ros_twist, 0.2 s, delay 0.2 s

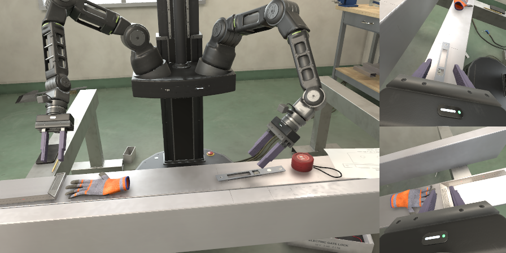R 549 -463 722, 73 -1 -68, -1 -100 1, 41. L 584 199 685, 9 -69 -72, -99 -13 0, 66. Camera 1481 -96 1253, -90 7 -44, 10 99 -3

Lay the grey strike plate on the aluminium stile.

right_twist: {linear: {x: -0.061, y: 0.002, z: 0.080}, angular: {x: 0.02, y: -0.04, z: -0.02}}
right_gripper: {position: 0.041}
left_twist: {linear: {x: 0.000, y: 0.000, z: 0.000}, angular: {x: 0.00, y: 0.00, z: 0.00}}
left_gripper: {position: 0.066}
